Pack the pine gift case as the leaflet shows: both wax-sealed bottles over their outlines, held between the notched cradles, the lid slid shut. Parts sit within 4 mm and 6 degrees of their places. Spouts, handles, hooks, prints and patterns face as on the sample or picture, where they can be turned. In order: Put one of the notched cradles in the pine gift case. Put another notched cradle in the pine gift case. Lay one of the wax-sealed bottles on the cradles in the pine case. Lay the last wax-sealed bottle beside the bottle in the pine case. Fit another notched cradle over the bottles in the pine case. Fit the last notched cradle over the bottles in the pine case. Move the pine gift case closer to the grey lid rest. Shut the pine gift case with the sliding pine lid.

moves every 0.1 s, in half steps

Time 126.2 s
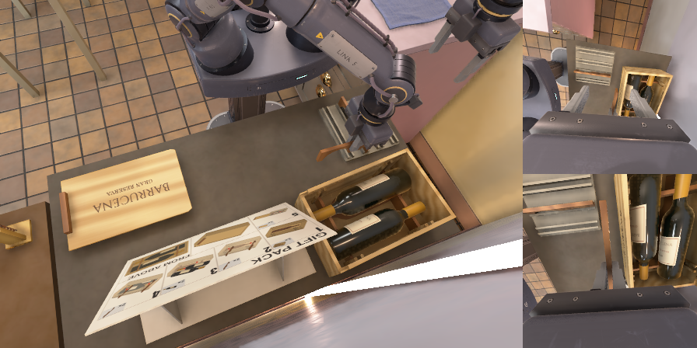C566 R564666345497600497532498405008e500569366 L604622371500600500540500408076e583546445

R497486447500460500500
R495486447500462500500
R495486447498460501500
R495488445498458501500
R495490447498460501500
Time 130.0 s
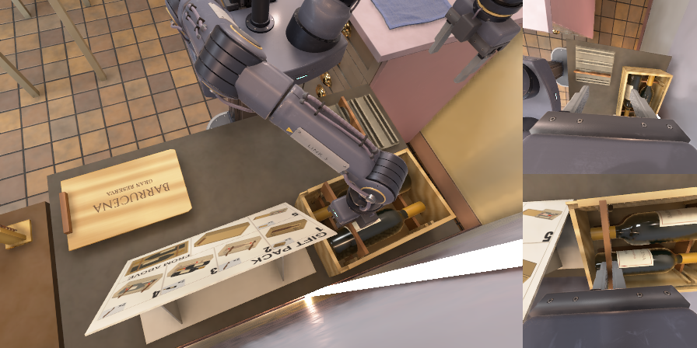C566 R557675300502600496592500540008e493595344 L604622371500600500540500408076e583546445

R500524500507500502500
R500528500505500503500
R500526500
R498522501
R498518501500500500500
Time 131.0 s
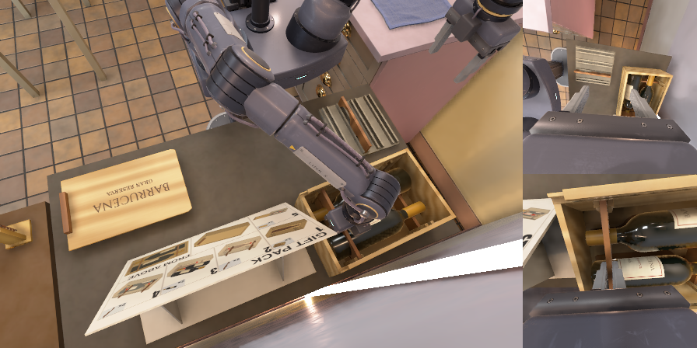C566 R557687300500600500592500540008e496603342 L604622371500600500540500408076e583546445

R499506502
hold
R499500502
hold
hold
R499500502500500500514
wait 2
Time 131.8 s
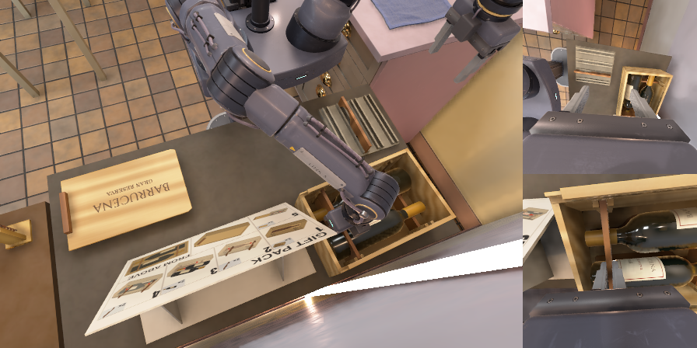C566 R557688300500600500592500540013e496604342 L604622371500600500540500408076e583546445

hold
R498498501
R498496501
hold
hold
hold
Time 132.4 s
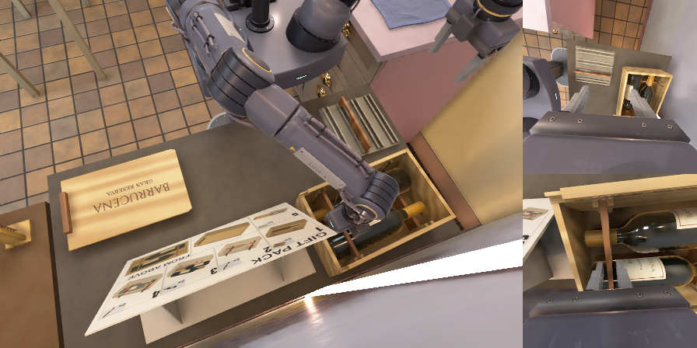C566 R557688300500600500592500540022e496604342 L604622371500600500540500408076e583546445

R499488502 L497502503500504500460
R499474502 L495508504500508500460
R499450502 L492518507500516500460
R497430503500502500500 L488526510500524500500
R487420512499512502500 L484534511500530500500
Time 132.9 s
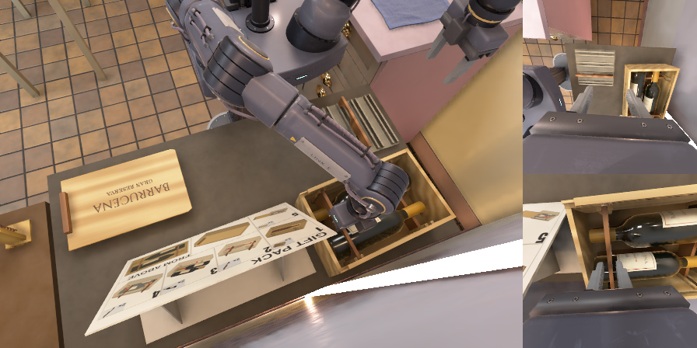C566 R557679300500600500592500539022e495599343 L603625372500600500530500405062e584546445

R472418527497524505500 L481542514500536500470
R453422539497532505500e454432520 L479546514500538500500
R436426544497534505500 L479548514500538500500
R422434541497534505500 L477548515500536500500
R415436539499536504500 L477550515500538500500
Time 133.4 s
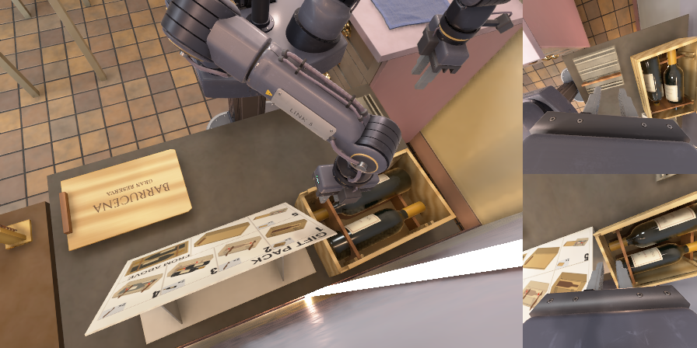C566 R542658310495600498599505511022e483580350 L597639375500600501494501400032e584547445

R412438536501538502500 L478550517500538500500
R409442532501538502500 L477550515500536500500
R411444530500536500500 L477550515500536500500
R408442529500536500500 L478552517500538500500
R410444526500536500500 L478552517500538500500
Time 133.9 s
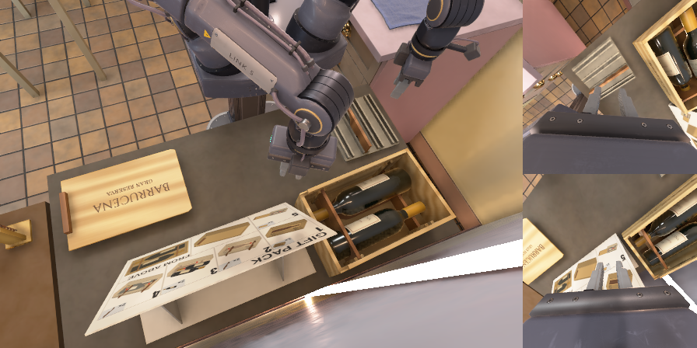C566 R522644317494600499598505481022e464565362 L592651378500600501464501407032e584547441

R408444527500536500500 L477552515498538501500
R408444529499534498500 L479552514498536501500
R410444528499534498500 L480552516500536500500
R413444529499532498500 L480550516500536500500
R417446528501532496500 L479550514498538501500
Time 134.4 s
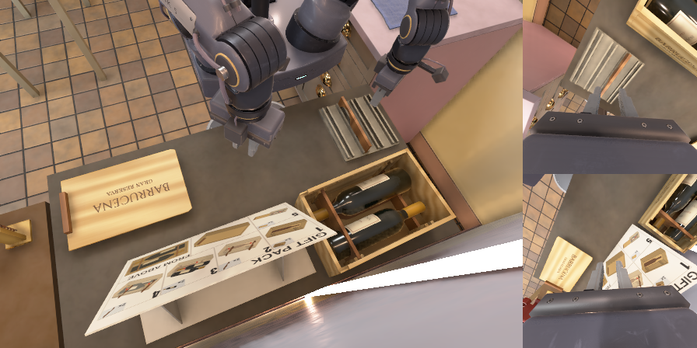C566 R496628325496600500586503449022e449554381 L586667382500600501432501427032e584548434

R429452529501530496500 L479552514498538501500
R448462523501528496500 L481550514500536500500
R469476515499520496500 L484550511500536500500
R488490508499512498500 L488546510498536501500
L490542507498534501500
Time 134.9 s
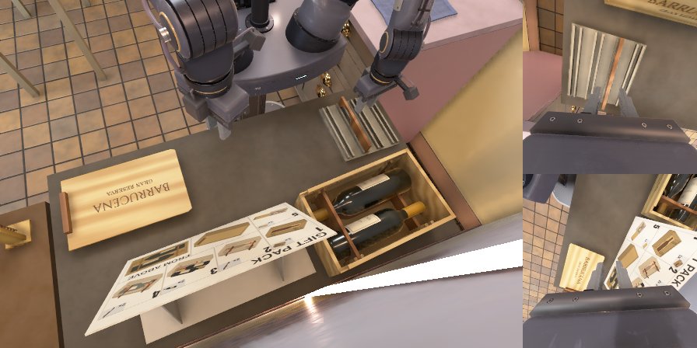C566 R486622328500600500575500433022e443551393 L582680385500600500412500453032e584552422

L493532504500528500500
R501498502 L497522505500520500500
L499512504500512500500
L499506502
L500502500500502500500
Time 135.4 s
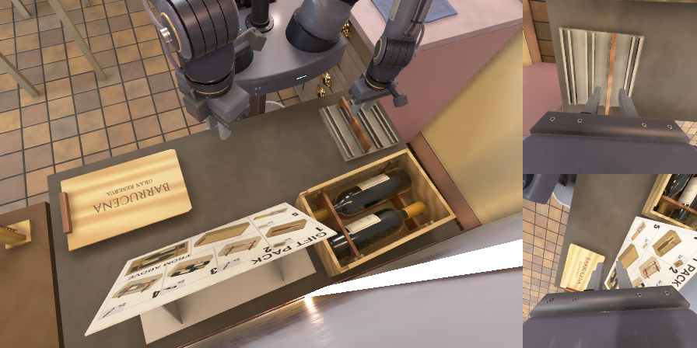C566 R486622328500600500575500433022e443551393 L581685385500600500406500466032e584554417

hold
L501498502
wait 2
R501498504 L501500504
L503500503
hold
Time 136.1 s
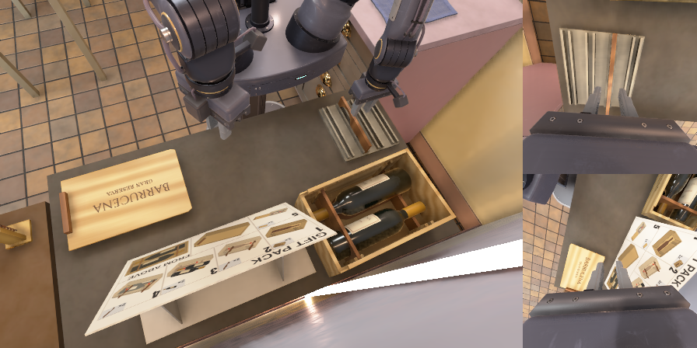C566 R487622328500600500575500433022e443551393 L581685385500600500406500466032e585555417

hold
hold
L499508502
L499522502
R501500502 L497538503
L497548503
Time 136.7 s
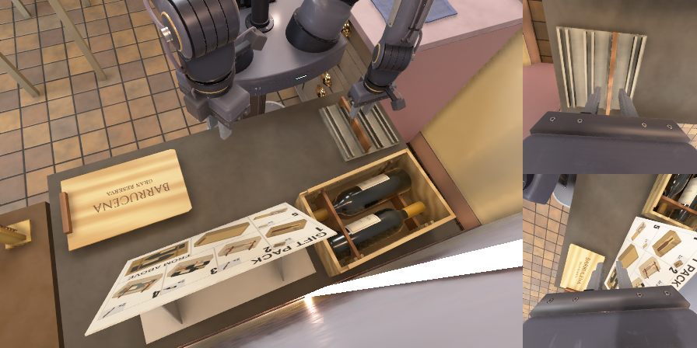C566 R487622329500600500575500433022e443551393 L581689386500600500406500466032e584557412

L499546502
L501536502
L501524502498500501500
L501518502
hold
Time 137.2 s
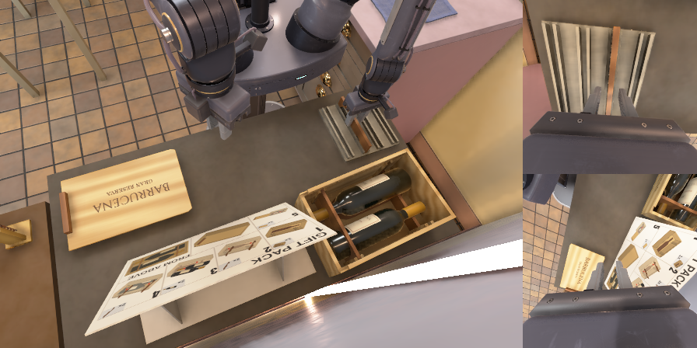C566 R487622329500600500575500433022e443551393 L581699386500600500406500466032e583563402

hold
hold
L499500502
hold
L501500502500500500468
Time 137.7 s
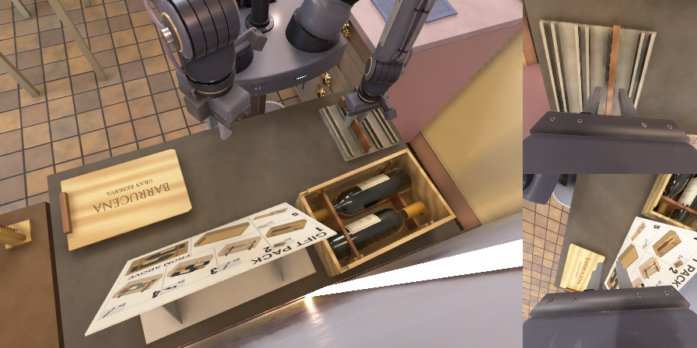C566 R487622329500600500575500433022e443551393 L581699386500600500406500466032e583564401

L501498502
hold
hold
hold
hold
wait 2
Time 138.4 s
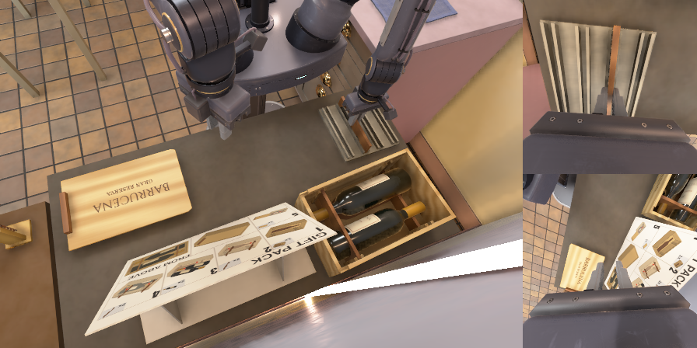C566 R487622329500600500575500433022e443551393 L581699386500600500406500466008e583564402

L501488502
L499472502
L499448502
L500426500
L505410490499500498500
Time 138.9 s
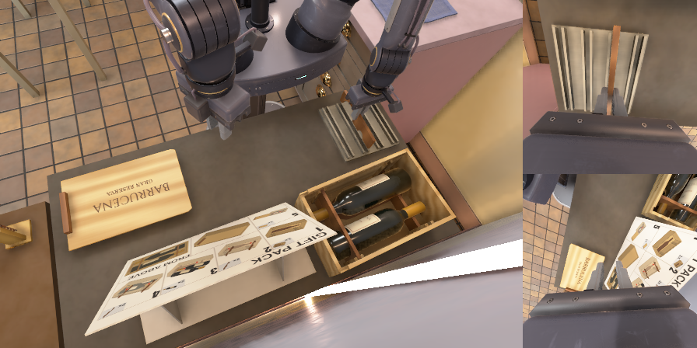C566 R487622329500600500575500433022e443551393 L581689386500600500406500466008e584557413

L510402478498500499500
L519402459497498497500
L529412442497498497500
L535432425497498497500
L537448412496496499500
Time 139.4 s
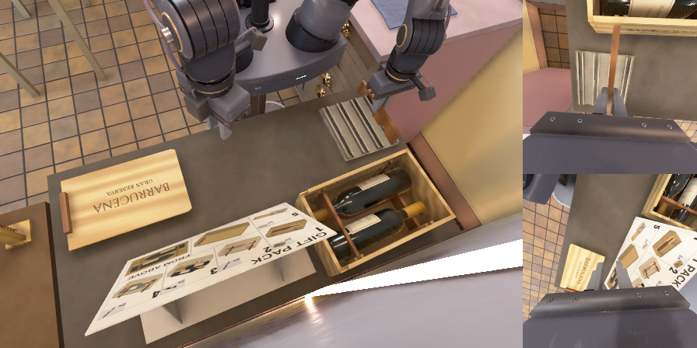C566 R487622329500600500575500433022e443551393 L587666373502600497406501465008e586550429

L537470404
L538486400498496499500
L537500396
L535508396498498499500
L535514396496498499500
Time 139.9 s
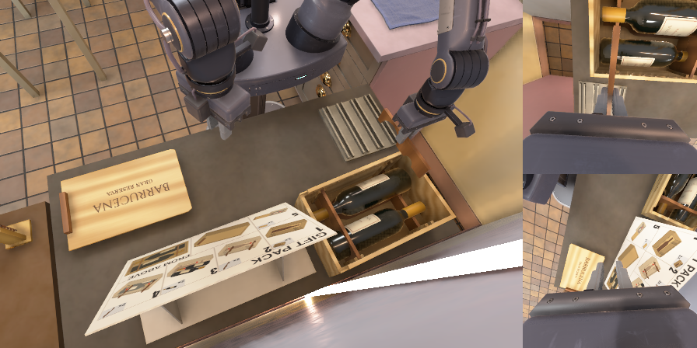C566 R487622328500600500575500433022e443551393 L596663347503600496407501462008e587558412

L533518399
L530522408498498501500
L523522422498498501500
L517518449
L509512473498498501500
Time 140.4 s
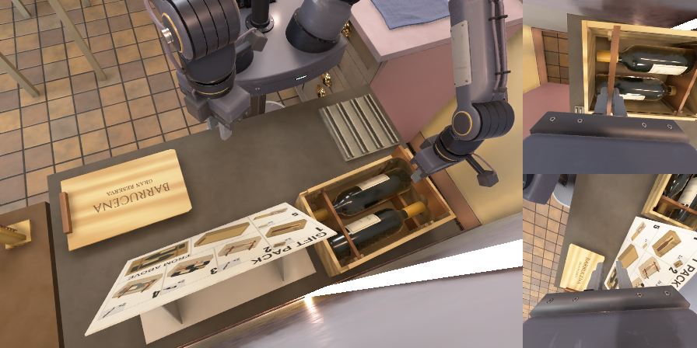C566 R487622328500600500575500433022e443551393 L604668325502600495408500461008e589571395

L505506488
hold
hold
hold
L499502502498500499500
L499506502
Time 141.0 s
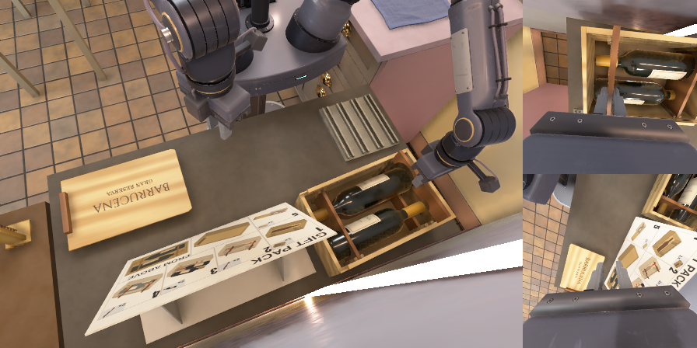C566 R487622329500600500575500433022e443551393 L604670323502600494408500460008e589573394

L499508504
L499510504
L500512506
L498512509
L498512507
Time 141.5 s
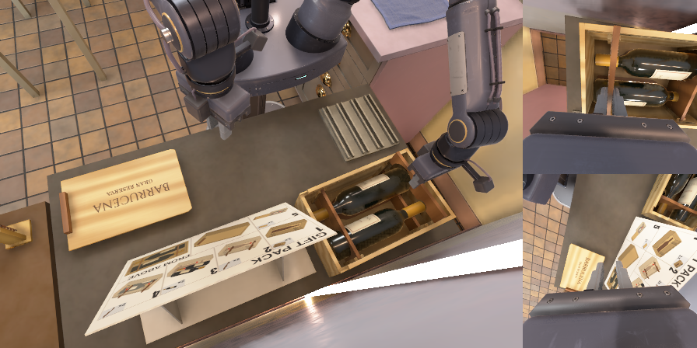C566 R487622329500600500575500433022e443551393 L604673324503600494408500460008e589573393

L499514504502500499500
L501518502504500501500
L500520500505500503500
L500524500505500503500
L502526499505500503500
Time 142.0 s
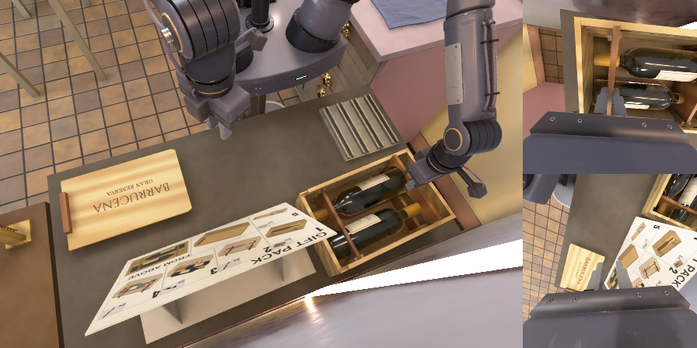C566 R487622328500600500575500433022e443551393 L604677324502600497408500460008e590577390

L500526500
L500520500
L499518502500500500500
L501518504
L501518502
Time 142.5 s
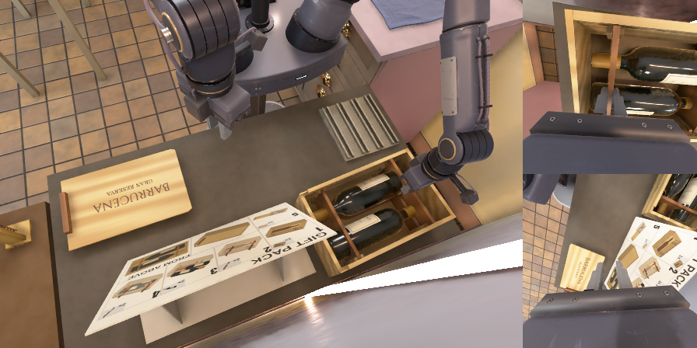C566 R487622329500600500575500433022e443551393 L604684324501600499408500460008e590581388

L501516502
L498512501
L499508502
L501506502
hold
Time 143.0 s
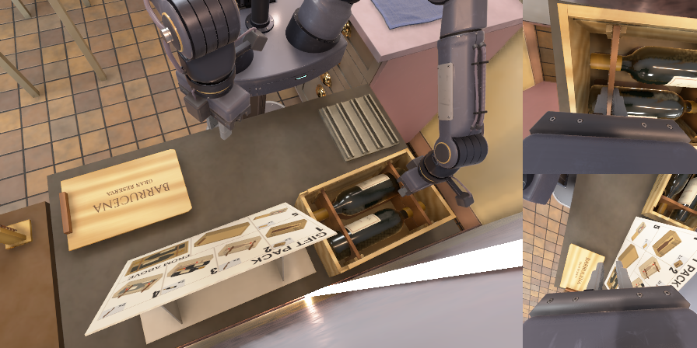C566 R487622329500600500575500433022e443551393 L604688323500600499408500460008e591583387

hold
hold
L501500502500500500514
hold
hold
hold
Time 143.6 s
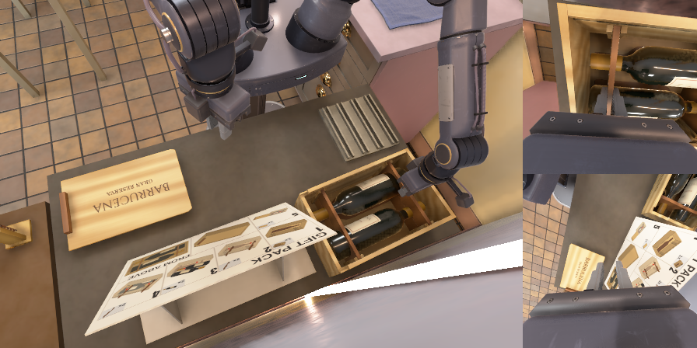C566 R487622329500600500575500433022e443551393 L604688323500600500408500460015e591583386

hold
L499498502
hold
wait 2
L501486502500500500514
L501472502
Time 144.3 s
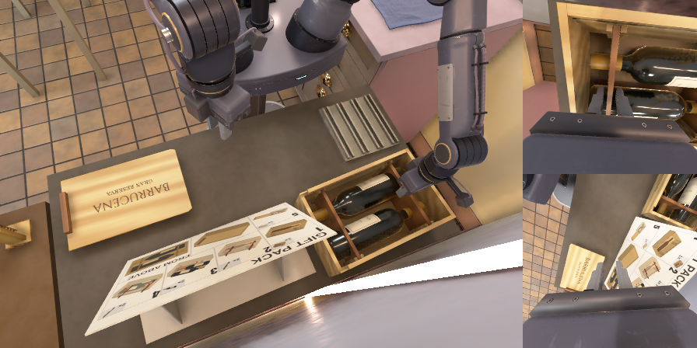C566 R487622328500600500575500433022e443551393 L604687324500600500408500460022e591583387

L501450502
L504432501
L527422499
L551426496
L570456497
